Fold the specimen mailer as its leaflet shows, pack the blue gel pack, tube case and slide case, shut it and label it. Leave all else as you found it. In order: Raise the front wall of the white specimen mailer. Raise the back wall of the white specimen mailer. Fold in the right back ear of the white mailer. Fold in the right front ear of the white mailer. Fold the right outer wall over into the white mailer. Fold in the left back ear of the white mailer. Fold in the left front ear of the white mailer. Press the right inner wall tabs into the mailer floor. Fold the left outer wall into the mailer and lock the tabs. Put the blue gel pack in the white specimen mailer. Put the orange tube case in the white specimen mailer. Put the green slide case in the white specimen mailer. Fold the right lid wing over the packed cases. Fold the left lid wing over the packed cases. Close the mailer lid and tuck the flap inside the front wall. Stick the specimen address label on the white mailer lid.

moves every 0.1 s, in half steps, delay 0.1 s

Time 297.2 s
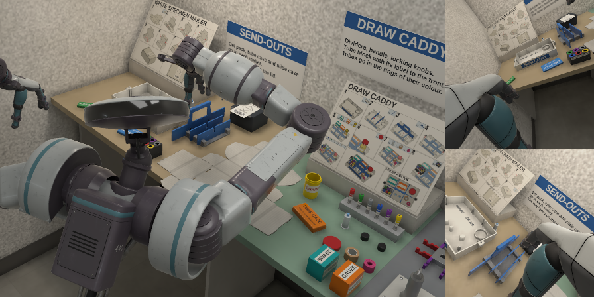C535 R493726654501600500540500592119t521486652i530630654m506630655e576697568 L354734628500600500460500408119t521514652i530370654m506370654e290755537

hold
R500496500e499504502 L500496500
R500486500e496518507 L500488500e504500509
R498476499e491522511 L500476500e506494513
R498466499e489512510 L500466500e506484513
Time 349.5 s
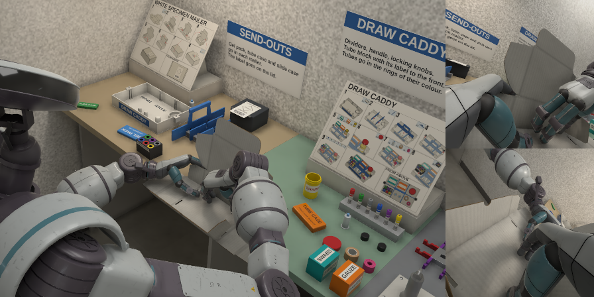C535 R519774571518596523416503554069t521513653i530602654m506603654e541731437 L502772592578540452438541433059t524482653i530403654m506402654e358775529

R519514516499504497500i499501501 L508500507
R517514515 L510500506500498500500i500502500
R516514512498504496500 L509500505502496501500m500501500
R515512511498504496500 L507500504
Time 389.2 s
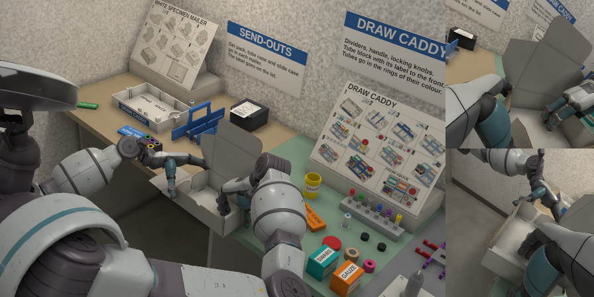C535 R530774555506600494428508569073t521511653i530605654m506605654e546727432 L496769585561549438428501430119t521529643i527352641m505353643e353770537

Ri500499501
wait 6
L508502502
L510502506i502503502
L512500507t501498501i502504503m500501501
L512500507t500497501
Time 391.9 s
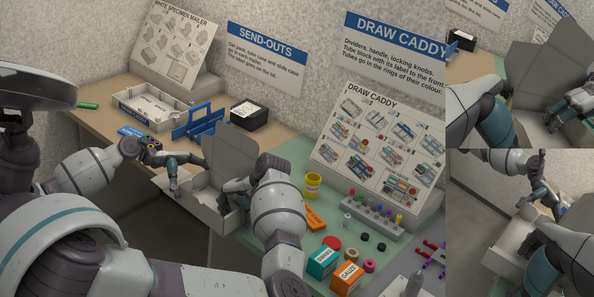C535 R530774555507600494429509570073t521511653i530605654m506605654e546726432 L497768587562549439429502430119t521522646i528360646m506361647e355770537

R503536495t500502500i501498501m500502501 L505504496t501483505i501510504m500505502
R503518495t500504500i500498500m500500501 L505504496t501482505i501512505m500506502
R503494495t501508500i500495500m500498500 Lt501482505m500508502
R501468498494502494500t501518499i500488499m500494499 Lt501481505i501513505m500508502
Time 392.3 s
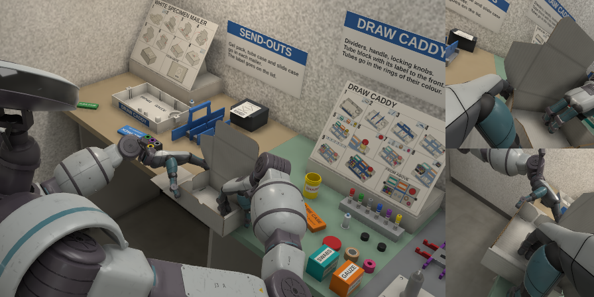C535 R530774555507600494429509570072t521512653i530605655m506605655e547726432 L496768587561549438428502430119t521521647i528360646m506361648e354770537

R498442503500504500500t502529496i500480498m500488498 Lt500479505i500514505
R496430502506506506500t502535492i500476496m500485497
R497432498508506507500t502531492m500488498e515480483 Lt500478505i500514505m499509502
R505440484509508508500t502532491i500485497m500488499 Lt500477505i501515505
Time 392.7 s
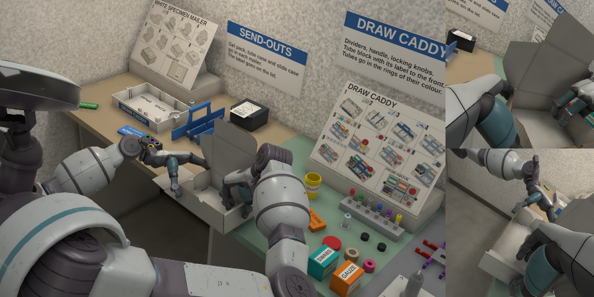C535 R531764554506600494431509572041t523528652i530585653m506594653e549723431 L497768587561549438428502430119t522521647i527360647m507361649e355769537

R516452472510508511500m500491499
R527484462508506510500t498489503i500513504m500502503 Lt499476506i501517506m500509502
R531510463508506510500t497479505i500517505 Lt499475505i499518506
R524518475t497474505i500516503
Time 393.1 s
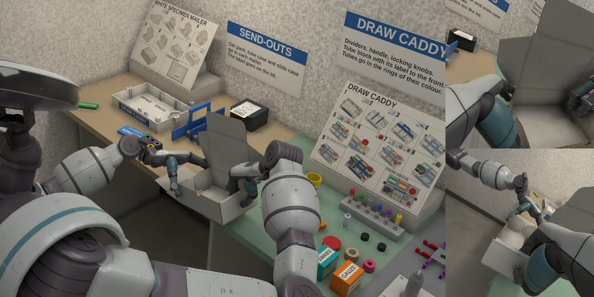C535 R534755549501600500434500575011t524548648i530577652m506583652e552722422 L497768587561549438428502431119t523520647i530359646m505365650e355769537

R509510489t499491501i500506501 Lt501472506i498519506m502507502
R498502499500500500500t501500500i500501500
Rt501503500i500498500 Lt502470506i498521506m502508502
L498502499
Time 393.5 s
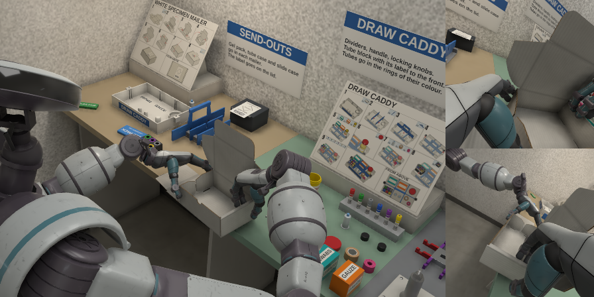C535 R536757546498600503436496577043t521526653i530591655m506588655e552724417 L497769587561550438428502431119t521519648i530360647m505365650e355769537

Lt502469505i497522506m502509502
hold
hold
hold
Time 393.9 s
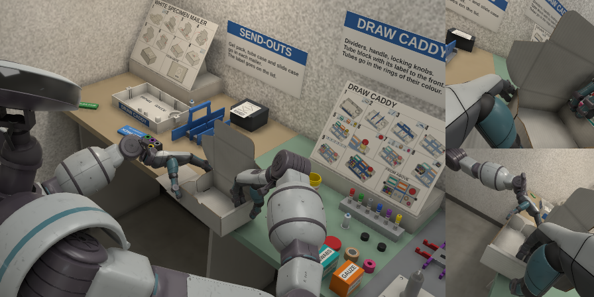C535 R536757546498600503436497577041t521527653i530589655m506588655e552724417 L497769586560550438428502431119t522518649i530359647m505365650e355769537

R499502497 L497498498
hold
hold
hold
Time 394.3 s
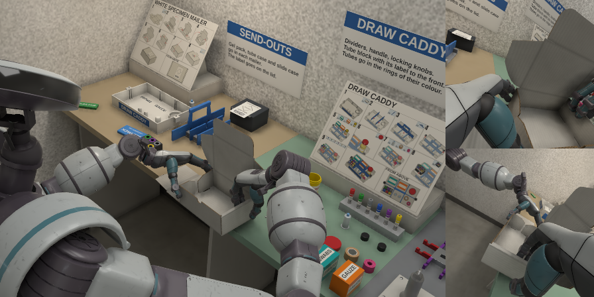C535 R536757545498600503436497577041t521527653i530589655m506589655e552724417 L497768586560550438428502431119t522516649i530358646m505366650e354769537

R493522508494500494500 Lt501472504i496525507m503509502
R488542516487500490500
R486550520485500489500 L498502499
R487546518486498487500
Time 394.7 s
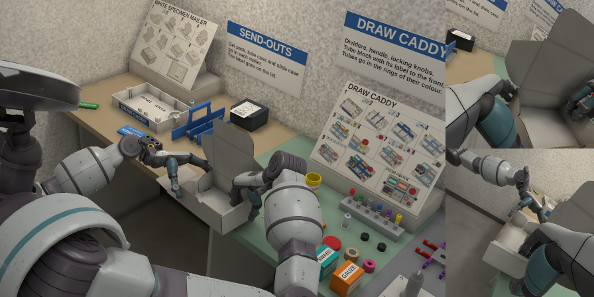C535 R535762546501600498436502577041t521527653i530589655m506589655e551724420 L497768586560550438428502431119t522516650i529357646m505366650e354769537

R486544513486498487500
R485542510486500487500e492494533
R490536506491500492500
R496528502
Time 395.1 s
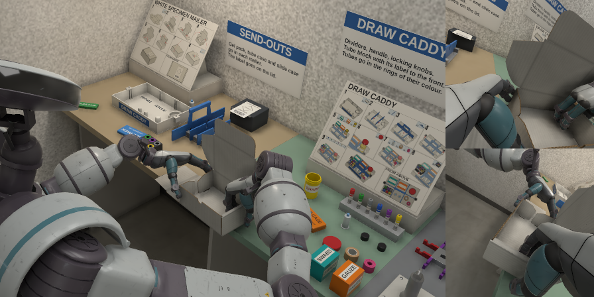C535 R533771549510599488436516576041t522527653i530589655m506588655e549724427 L496769586561550438428502431119t523516650i528358646m505366651e354769537

R500528500 Lt499473504m504510502
R501528498 Lt499480503i498518506m503508501
R502528497i500502500 Lt500494501i500506502m501503500
R505528496 Lt500502500i503499500m499500500
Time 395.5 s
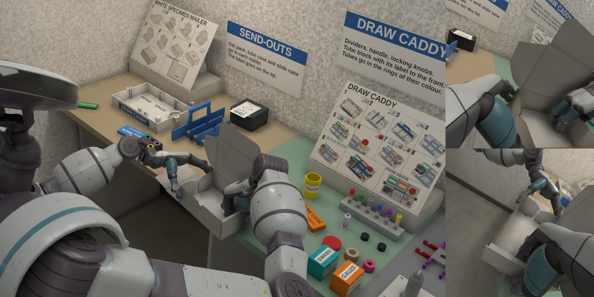C535 R532774550510599488436516575038t522527653i530585654m506587654e548725429 L496768586561550439428502430119t523514650i525358646m506365651e354769537

Ri500505501m500503501 Lt500503499i504498499m499500499
R506524494i500506502 Lt500503499
Ri500507502m500504501 Li502500500m500499499
Ri500507502m500505501 Lt500504498i502499499m500498498
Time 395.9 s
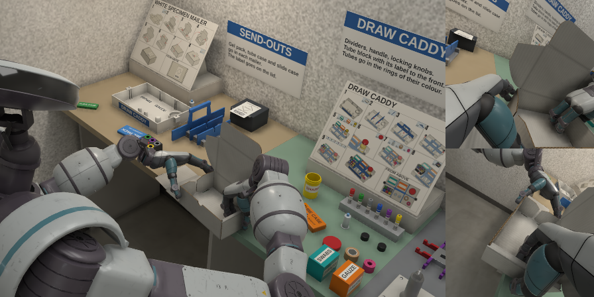C535 R532775550510599488436515575038t522527653i530585653m506586654e548725428 L496768586561550438428502430119t522517649i527355644m505363650e354769537

Ri500508502 Lt500504497i502498498m500497497
hold
Ri500509503m499504502 Li502500499
Li502502500
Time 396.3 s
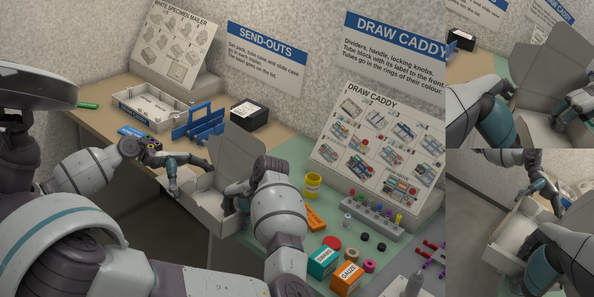C535 R532774550510599488436515575039t522528653i530586653m506588654e548725428 L496768586561550438428502431119t522522646i527351641m505361647e354769537

R505526496496496495500i500509503 L504502498500500500500t500499501i502503501m500500501
R505526496496494495500i500510502 L504502493i502503502
R504528498496492495500i500510502 L505502491500498500500
R505528499496492495500i500511502 L506504490i502505503m500502500
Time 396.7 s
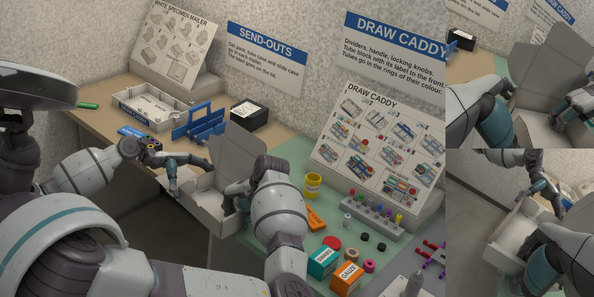C535 R532774550510599489434515574040t522528653i530586655m505589655e548725429 L496768585561550438428502430119t523522647i528350640m505359647e354770536

R506528497496492495500 L505504487500500500500i502506504
R506528497498492496500i500512502m500502501 L506506485500500500500t499503499i503506503m501500500
Ri500512501 Lt499500500i502507504m501501501
R504528498 Li502507503
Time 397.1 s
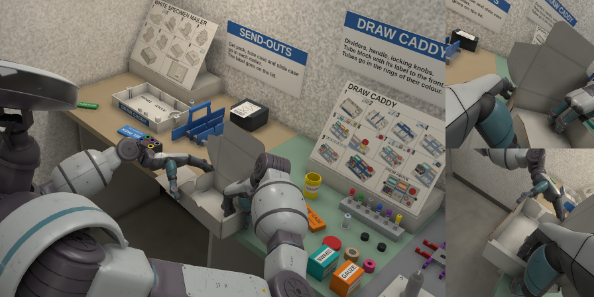C535 R532774550511599490430515570040t522528653i530586655m505589655e548725430 L496768584563550441431502428119t522521647i528349640m505358647e352771535

Ri500512501m501501500 L507504492
Ri500513501
Li502507504
hold
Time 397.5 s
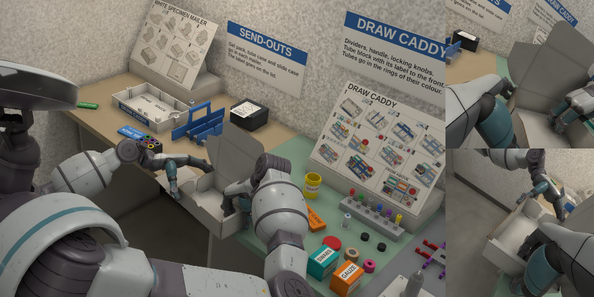C535 R533774550511599490430515569040t522528653i530587654m506589655e548725430 L496768584564550441431502427119t522521647i528349639m505358647e352771534

Ri499513502 L507504495
Rm500500501 L509504501499502502500t500503499i502506504m501500500
Ri499513502 L511506509501500503500t500507497m501497498
Ri499514502 L511506513502500501500t500508496i502504503m501495497
L511506513t502507496
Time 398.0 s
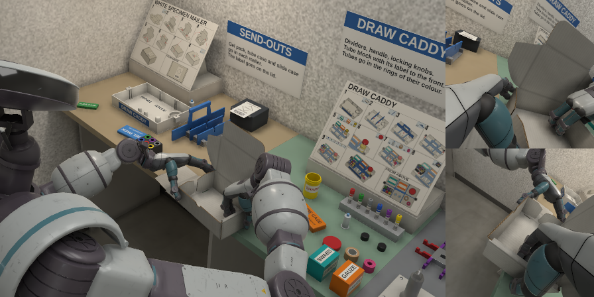C535 R533774550511599490430515569041t522528653i530588654m506590655e548725430 L497768585564550442432502426119t522524646i528351641m506358647e353771534

Rm500499500 L509506508499506502500t500505497i502503502
L511504502499510502500t497502498i501503501
Rm500499500 L512502500500510500500t497501498
Rm500499500 L513504498500512500500
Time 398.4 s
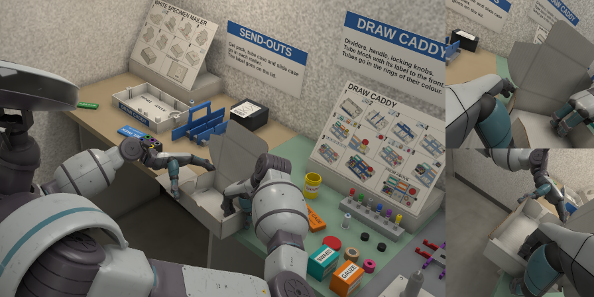C535 R533774550511599490430515569041t522528653i529588654m506589655e548725430 L498769586563550440430501428119t522532641i530352642m506354644e355770536

Rm500499500 L512504495500512500500t500499500i501503502
Ri500514502 L510504494500510500500t503500500i501503502
Lt504498501m500501500
L503504495500504500500t503496503i501506503m500503501
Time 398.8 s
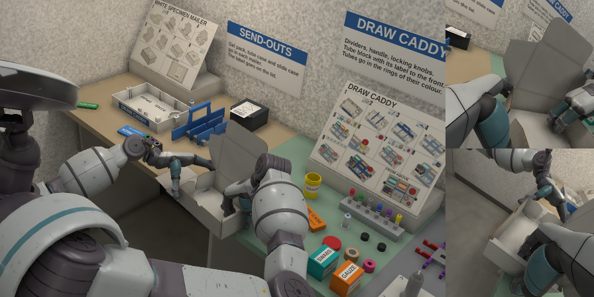C535 R533774550511599490429515569040t522528653i529588654m506588655e548725430 L500769585558550436426501433119t518531641i529352642m506354644e358769538

L501504491t501498501i501505502m500502500
L501502491t500500501i501504502
Ri500515503 Lt499501499
Li502503502
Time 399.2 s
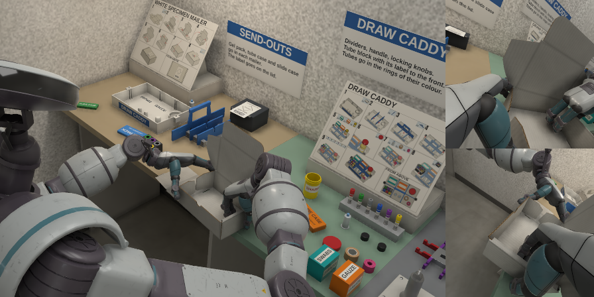C535 R533774550511599490429515569040t522528653i530588654m506588655e548725430 L499769584558549435425502434119t520529643i528352642m506355644e357769538

L505504496m500501501
Lt502499501i502503502
L505504496502504501500
Ri500516501
L505504499t501496502i501506503m500502501
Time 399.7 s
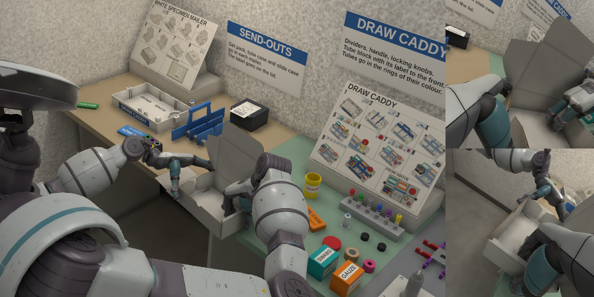C535 R533774550510599490429515569040t522528653i530587655m506588655e548725430 L499769584558549435425502434119t521530642i528351641m506354645e357769538

L506504501t500486506i501513506m500506502
L508502502t501474509i501520508m500510503
Ri500516501 L510504503t500471509i501522508m500512503
L510506503t500475506i501519506m500512502
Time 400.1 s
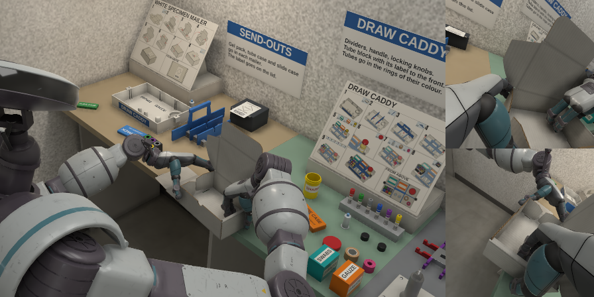C535 R533774550511599490430515569040t522528653i530588655m506588655e548725430 L499769585558550435425502434119t521522646i528357644m506358646e358769539

Ri501516501 Li501518506m500511502
Lt500479506i501517506
Lt500481505i501515505
Lt500484504i501513505m500508502
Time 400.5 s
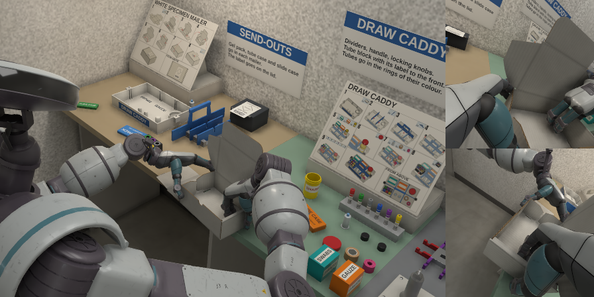C535 R533774550511599490430515570040t522528653i530588654m506588655e548725430 L500769585558549435425502434119t521520647i529360645m506360647e358769539

R501528498495500497500 L502504497t500486504i501510504m500507502
Lt499490503i501508504m500505502
L502504497t499493502i501507503m500505501
Lt499496501i501506503m500504501
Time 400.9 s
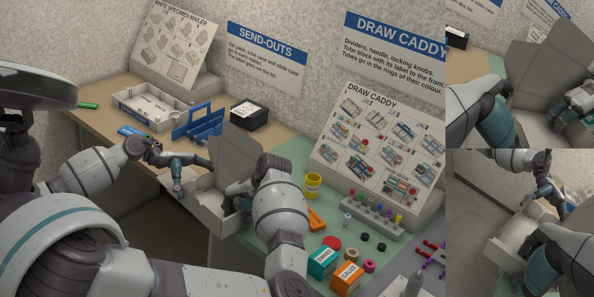C535 R533774550511599489430515570040t522528653i530589654m506588655e548725430 L500769585558549435425502434119t521520647i529359645m506360647e358769539

Lt499498500i501504502m500503501
Ri500515502 Lt499500500i501503502
R502522497 Lt499501499i501503501m500502500
R504502493 Li501503501
R505480491499500497500 Lt500501499
R502452492503504502500 Lt500499500
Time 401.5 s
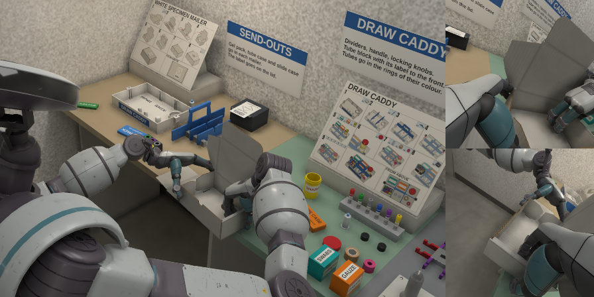C535 R533774549511599489430516569042t522528653i530593656m506588655e548724429 L500769585558550435425502434119t520522646i529358645m506359647e358769539

R503428490508506507500i500494499 L499502497t499495502i501505502m499503501
R503424490510506511500i500487499e518480473 L496502495500498500500t499493502i500506502m499504501
R508436486512506512500i500487499e516486465 L494502494500492500500
R522458474515508514500 L494502494500490500500t500491503i500506503m500505502
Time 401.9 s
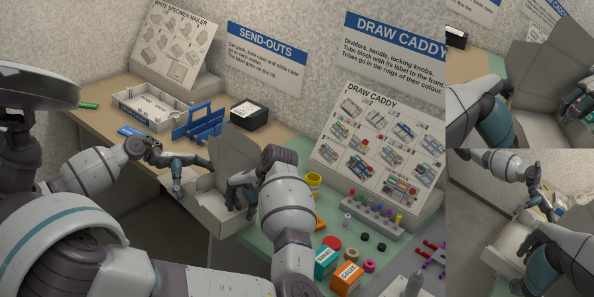C535 R534761548507600494432509572044t522527653i530596656m506588655e551721425 L500769585558550435425502434119t521523646i529360645m506360647e358769539

R529480466515510514500i500497499 L493502496500490500500
R521496475508506510500 L494504494500492500500
R508502491 L494502494500492500500t499492503i500506503m500506502
Lt499494502i500505503m500505502
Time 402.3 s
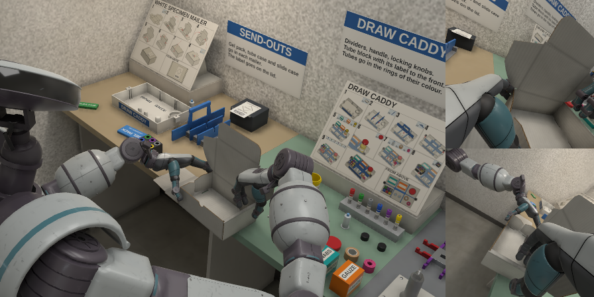C535 R538754543498600503436497576040t522527653i530588655m506588655e553722415 L499769584562550439430502429119t521521646i529360646m506361648e354770536

Lt499496502i500504502m500504502
Lt499497501i500502501m500502501
Lt500499500i500501500
Lt500500499i500499500m500501500
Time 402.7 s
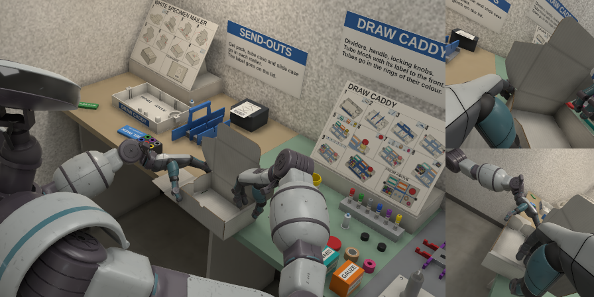C535 R538754543498600503435497576040t522528653i530589654m506588655e553722415 L498769584564549441431502427119t521523646i529360647m507361649e353771534

Lt500502499m499500500
L500504500
hold
L501504498t500501500i500501500
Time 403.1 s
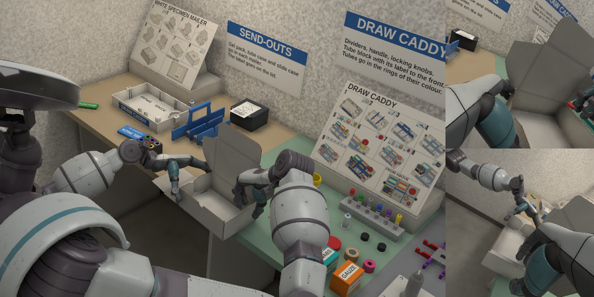C535 R538754543498600503435497576040t522528653i530589654m506588655e553722415 L498769584564550441431502427119t521525645i530357646m506360649e353771534

Lm500499499
hold
R500500500 Lt499499500m501500500
Lt499498500i500502501m500501500
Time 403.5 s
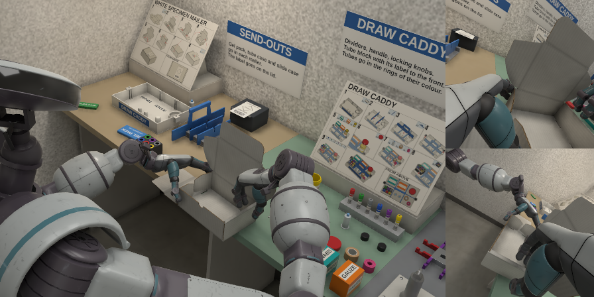C535 R538755543498600503435497576040t522528653i530589654m506588655e553722415 L498769583564550441431502428119t522526645i530357645m506359648e353771534

Lt499496502i500504502
R499510495 Lt499494502m500502500
R497520489 Lm500502501
R499524490 Lt499494502m500502501
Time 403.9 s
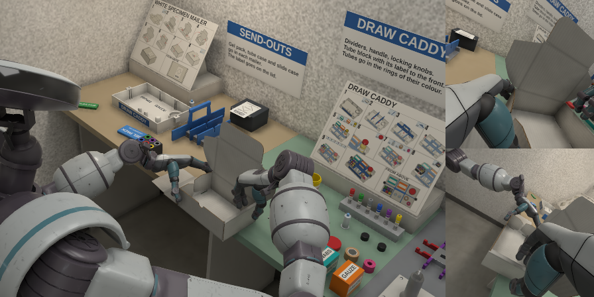C535 R538756542498600503435497576040t522528653i530589654m506588655e553722414 L498769583564550441431502427119t522525645i530358646m506360648e353771534

R500522496 Lm500503501
R500524500 Li499503501
R500528500
R503532499 Lt499497501i499502501m501503501
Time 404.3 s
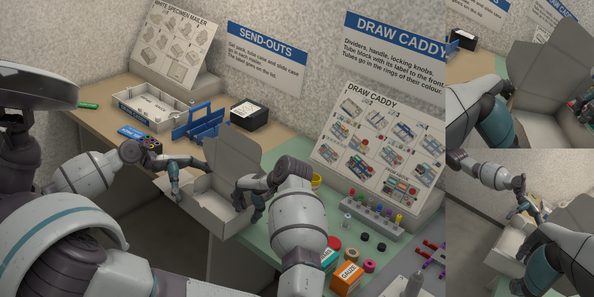C535 R537758542498600504435495576040t522528653i530589654m506587653e552724413 L498769583564550441431502427119t521524646i530359646m506361648e353771534

R504536498m500502503
R505538496 Lt499498501m500502501
R505542496m500504504 Lt498500500
R505546496m499505505 Lt498501500i500501501m500501501
